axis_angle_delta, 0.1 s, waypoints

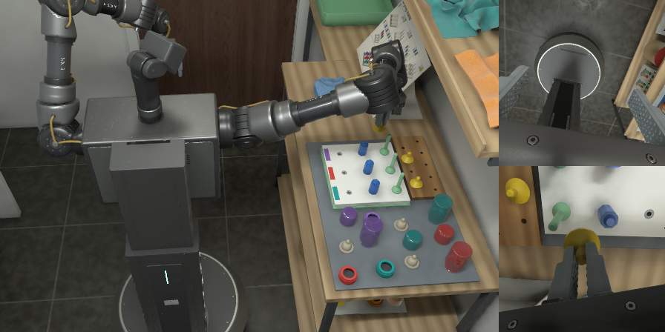R 224 -727 175, 1 -1 -100, -25 97 -1, 10. L 387 -10 286, 0 0 -100, 0 -100 0, 110. Base. Camera -1014 -149 1458, 64 -7 -76, -9 -100 2

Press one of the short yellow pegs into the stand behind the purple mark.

right position: -0.6 5.1 -2.0; rotation: 0.96 0.28 -0.06 0.5; gripper: 0.0
left position: 0.1 0.1 -0.1; rotation: -0.64 -0.76 0.05 0.1
base: 0.0 0.0 0.0
